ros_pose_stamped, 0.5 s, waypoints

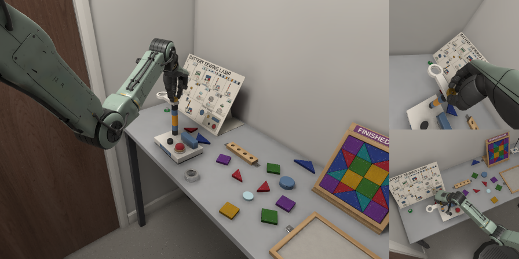R 723 106 224, 2 1 -100, 98 19 3, 17, tips 20 37 148, 31 74 150, 7 73 150, -14 51 69. Base. Camera -82 -475 704, 72 43 -54, 52 -85 2
pose: {position: {x: 0.7234, y: 0.1059, z: 0.2239}, orientation: {x: 0.637, y: 0.770, z: 0.013, w: 0.005}}
gripper: {position: 0.0170}
thumb: {thumb_x: 0.0196, thumb_y: 0.0375, thumb_z: 0.1484}
index: {index_x: 0.0310, index_y: 0.0740, index_z: 0.1500}
middle: {middle_x: 0.0073, middle_y: 0.0732, middle_z: 0.1501}
ring: {ring_x: -0.0136, ring_y: 0.0506, ring_z: 0.0685}
base: {forward: 0.0000, left: 0.0000, turn_left: 0.000}

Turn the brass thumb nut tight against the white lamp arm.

pose: {position: {x: 0.7240, y: 0.1061, z: 0.2233}, orientation: {x: 0.864, y: 0.504, z: 0.005, w: 0.011}}
gripper: {position: 0.0019}
thumb: {thumb_x: 0.0220, thumb_y: 0.0543, thumb_z: 0.1434}
index: {index_x: 0.0291, index_y: 0.0645, index_z: 0.1471}
middle: {middle_x: 0.0079, middle_y: 0.0640, middle_z: 0.1459}
ring: {ring_x: -0.0136, ring_y: 0.0515, ring_z: 0.0670}
